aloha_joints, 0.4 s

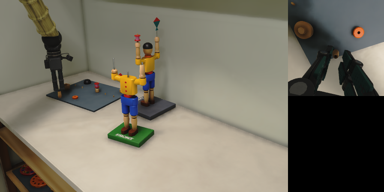R joints 129 -6 17 91 -15 -40 69, 791 -12 71, 0 0 -100, -66 -75 0, 24. Torso joints 581. Base. Camera -173 -1106 598, 78 49 -39, 52 -85 -3
[2.259, -0.105, 0.301, 1.591, -0.259, -0.695, 1.197, 0.22, 0.581, 0.000, 0.000, 0.000]

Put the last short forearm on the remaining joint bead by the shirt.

[2.243, -0.111, 0.296, 1.586, -0.258, -0.684, 1.197, 0.22, 0.581, 0.000, 0.000, 0.000]
